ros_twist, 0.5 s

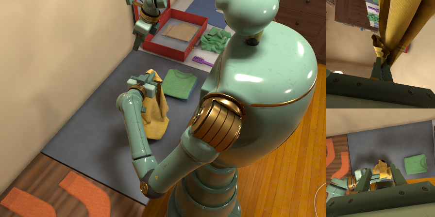R 423 -49 1283, 34 4 -94, 11 -99 0, 49. L 372 -47 1144, 9 -98 -17, 100 9 0, 3. Base. Camera 0 624 1862, 27 -57 -78, -90 -44 1

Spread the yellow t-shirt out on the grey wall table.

right_twist: {linear: {x: -0.006, y: -0.046, z: 0.052}, angular: {x: 0.12, y: -0.11, z: 0.23}}
right_gripper: {position: 0.053}
left_twist: {linear: {x: 0.001, y: 0.001, z: 0.002}, angular: {x: 0.07, y: 0.01, z: 0.00}}
left_gripper: {position: 0.006}
cmd_vel: {linear: {x: 0.000, y: 0.000}, angular: {z: 0.000}}
